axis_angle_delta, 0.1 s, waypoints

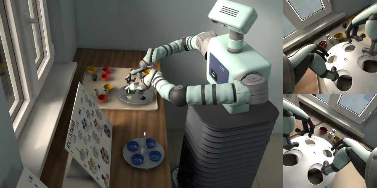R 416 -352 56, 11 33 -94, 96 -26 2, 26, tips 13 12 91, 13 66 92, 5 37 63. L 440 -269 55, -7 -33 -94, -96 26 -2, 27, tips 14 -12 90, 13 -66 91, 5 -36 62. Base. Camera 841 1094 1070, -25 -77 -58, -96 28 5

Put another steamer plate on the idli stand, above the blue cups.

right position: 0.0 0.1 -0.5; rotation: -0.06 -0.60 -0.80 0.1; gripper: 2.6; thumb: 0.0 0.1 0.0; index: 0.0 -0.1 0.0; middle: 0.0 0.0 -0.1
left position: 0.0 0.0 -0.5; rotation: -0.01 0.06 1.00 0.1; gripper: 2.7; thumb: 0.0 0.1 0.1; index: 0.0 0.0 0.0; middle: 0.0 0.0 0.0
base: 0.0 0.1 0.0
